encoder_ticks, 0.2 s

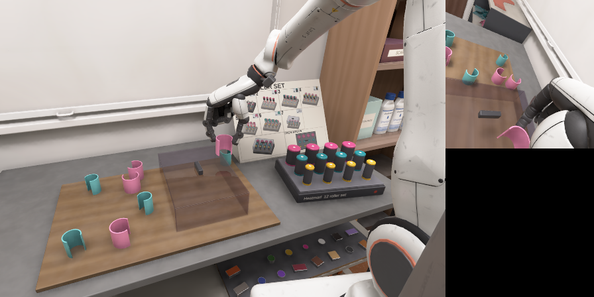R joints -5 15 104 28 61 -106, 599 176 188, 1 1 -100, 37 93 1, 27, tips 21 34 177, 22 101 178, 9 64 89, -14 61 79, -31 59 72. Torso joints 531. Base. Camera -115 283 540, 87 -12 -47, -13 -99 2
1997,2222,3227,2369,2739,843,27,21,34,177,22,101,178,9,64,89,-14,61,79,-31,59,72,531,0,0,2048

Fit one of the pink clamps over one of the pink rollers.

2080,2240,3200,2328,2805,777,12,22,47,175,23,89,176,9,64,89,-15,61,79,-31,59,72,531,0,0,2048
